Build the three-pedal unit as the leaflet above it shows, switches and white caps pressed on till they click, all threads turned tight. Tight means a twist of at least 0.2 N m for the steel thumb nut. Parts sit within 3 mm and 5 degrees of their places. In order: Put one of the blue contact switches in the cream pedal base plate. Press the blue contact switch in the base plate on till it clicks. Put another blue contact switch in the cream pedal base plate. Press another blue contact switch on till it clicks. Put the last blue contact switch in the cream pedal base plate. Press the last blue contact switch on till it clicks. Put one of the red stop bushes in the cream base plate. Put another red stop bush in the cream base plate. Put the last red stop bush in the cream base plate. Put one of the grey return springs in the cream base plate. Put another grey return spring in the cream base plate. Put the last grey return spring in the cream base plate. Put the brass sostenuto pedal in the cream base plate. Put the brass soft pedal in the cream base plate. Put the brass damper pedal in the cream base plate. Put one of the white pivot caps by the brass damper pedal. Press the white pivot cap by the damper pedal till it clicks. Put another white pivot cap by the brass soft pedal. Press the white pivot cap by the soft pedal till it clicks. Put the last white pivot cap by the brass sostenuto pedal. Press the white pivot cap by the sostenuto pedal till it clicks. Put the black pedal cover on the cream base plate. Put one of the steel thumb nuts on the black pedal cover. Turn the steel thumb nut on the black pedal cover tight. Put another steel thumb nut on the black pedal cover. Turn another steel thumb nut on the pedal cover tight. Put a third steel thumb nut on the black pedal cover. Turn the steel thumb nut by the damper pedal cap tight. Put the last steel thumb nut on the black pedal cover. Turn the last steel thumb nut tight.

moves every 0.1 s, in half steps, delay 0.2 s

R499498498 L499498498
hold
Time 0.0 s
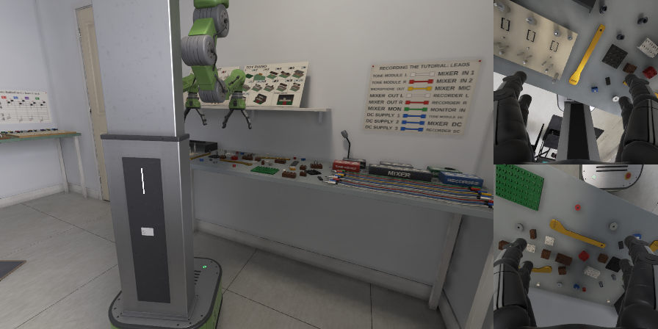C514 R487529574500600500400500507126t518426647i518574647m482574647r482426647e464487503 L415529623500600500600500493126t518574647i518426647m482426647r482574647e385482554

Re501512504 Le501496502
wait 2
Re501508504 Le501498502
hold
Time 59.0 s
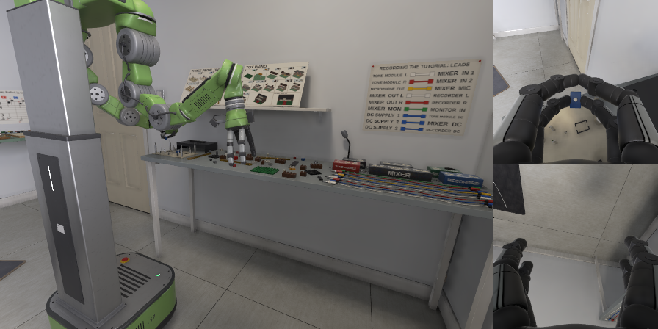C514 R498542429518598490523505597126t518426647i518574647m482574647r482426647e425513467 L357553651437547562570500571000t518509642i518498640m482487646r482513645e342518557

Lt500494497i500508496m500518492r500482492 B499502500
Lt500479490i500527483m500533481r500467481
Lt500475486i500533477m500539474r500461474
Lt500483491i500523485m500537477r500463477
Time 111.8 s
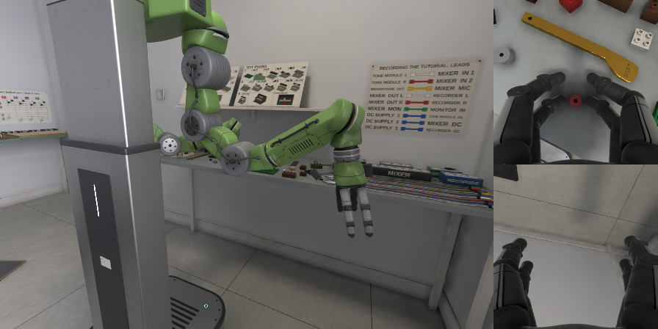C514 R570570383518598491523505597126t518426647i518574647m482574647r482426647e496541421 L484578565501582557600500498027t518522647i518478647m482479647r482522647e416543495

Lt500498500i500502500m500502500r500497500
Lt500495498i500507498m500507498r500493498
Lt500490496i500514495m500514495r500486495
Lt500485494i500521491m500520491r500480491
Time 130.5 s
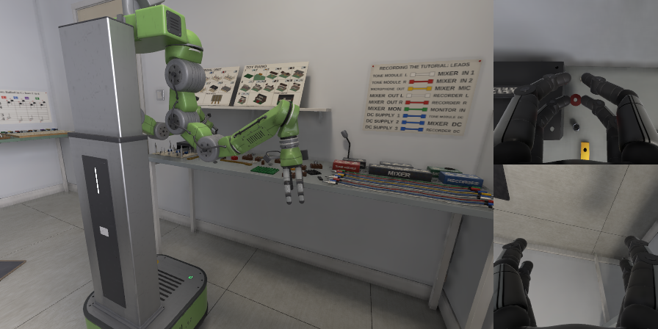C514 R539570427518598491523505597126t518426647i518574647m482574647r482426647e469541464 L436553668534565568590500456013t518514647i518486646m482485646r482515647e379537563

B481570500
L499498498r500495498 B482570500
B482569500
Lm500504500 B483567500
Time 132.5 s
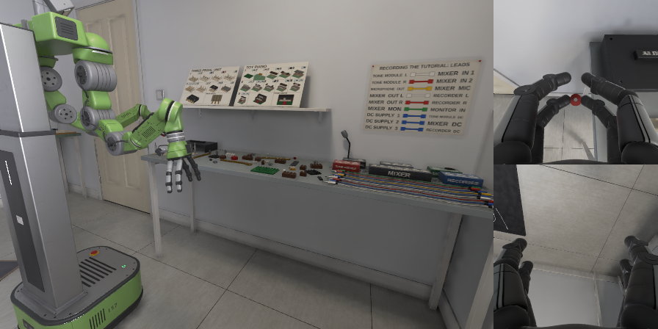C514 R447570444518598491523505597126t518426647i518574647m482574647r482426647e373541482 L345553685534565568590500456013t518514647i518486646m482486647r482515647e284536580

hold
hold
Lr500495499
Lm500505498
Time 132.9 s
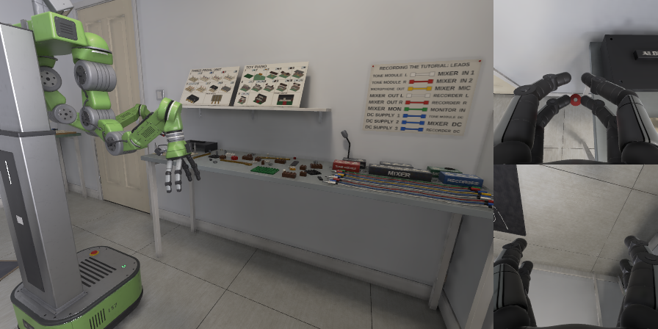C514 R447569444518598491523505597126t518426647i518574647m482574647r482426647e373541482 L344553685534565568590500456013t518514647i518486646m482486647r482515646e284536580

hold
L498498497
L500500490498502501500m500504498r500494498
L505504482497504502500
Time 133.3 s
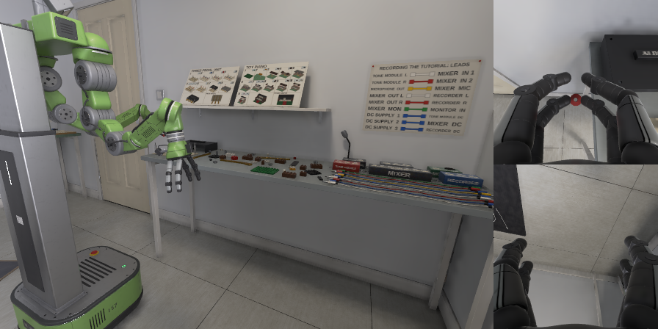C514 R447570444518598491523505597126t518426647i518574647m482574647r482426647e373541482 L345553685534565568590500456013t518514647i518486646m482486646r482515647e284536580

L512510468494506502500
L520514450492508503500
L527518433491512504500
L534522421488514508500
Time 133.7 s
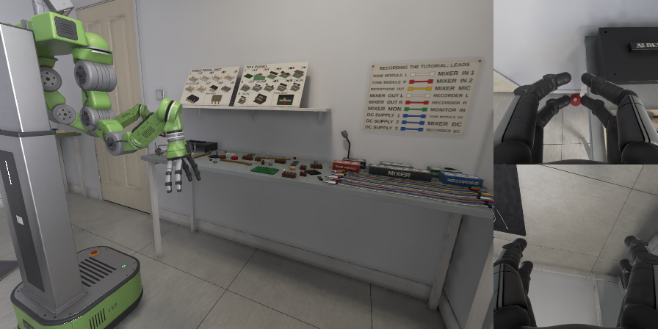C514 R447570444518598491523505597126t518426647i518574647m482574647r482426647e373541482 L347554679535568565588500453013t518514647i518486646m482485646r482515647e284537579

L536524415487516509500
L536526415486516507500
L534528419486516507500m500505499
L532526423488514508500
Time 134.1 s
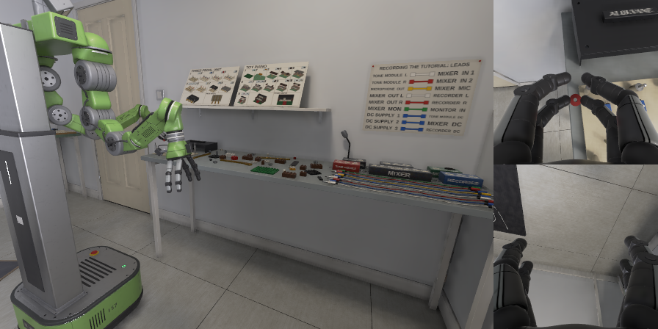C514 R447570444518598491523505597126t518426647i518574647m482574647r482426647e373541482 L354560662537575555583501444013t518514647i518486646m482485646r482515647e285539572

L529526432490512507500
L523528445492510506500r500494498
L512528468495506503500
L501528487
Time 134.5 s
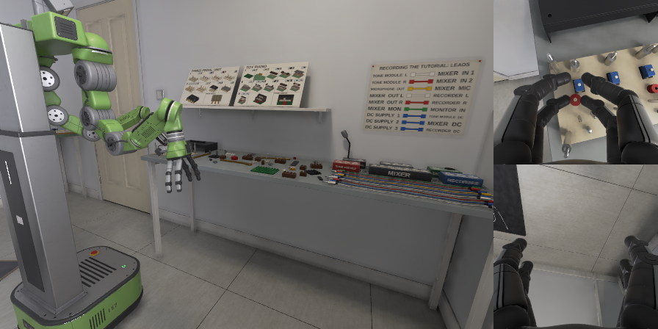C514 R447570444518598491523505597126t518426647i518574647m482574647r482426647e373541482 L361566646538581546577500436013t518514647i518486646m482485647r482515647e285541567

L498522497r500494497
L499516498
hold
Lr500495498
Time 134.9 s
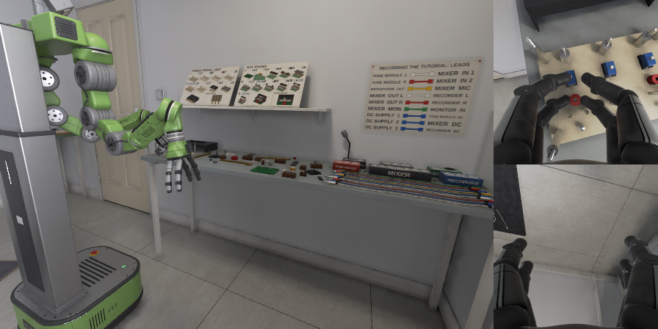C514 R447569444518598491523505597126t518426647i518574647m482574647r482426647e373541482 L362571643538582544576500435013t518514647i518486646m482485647r482514646e285542565

hold
hold
L497502502
L497504502r500495499
L498504501m500506498
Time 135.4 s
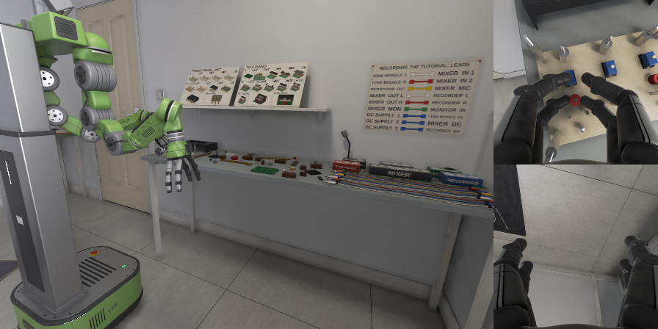C514 R447570444518598491523505597126t518426647i518574647m482574647r482426647e373541482 L362572643538582544576500435013t518514647i518486646m482485647r482514646e285543565

L498504501
L497504499
L497504499
L499504498
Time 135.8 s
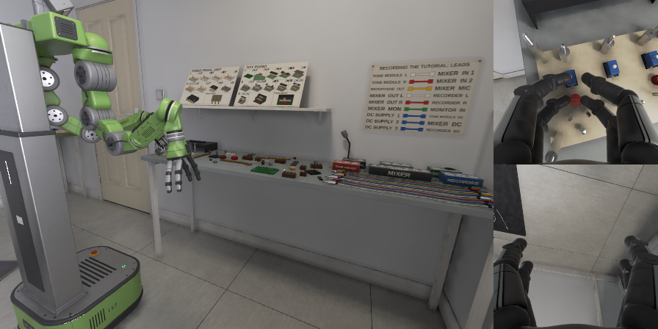C514 R447570444518598491523505597126t518426647i518574647m482574647r482426647e373541482 L362573644538582544576500435013t518514647i518486646m482485647r482514647e285543565

L499506498
L497508499r500495498
L497510499
hold
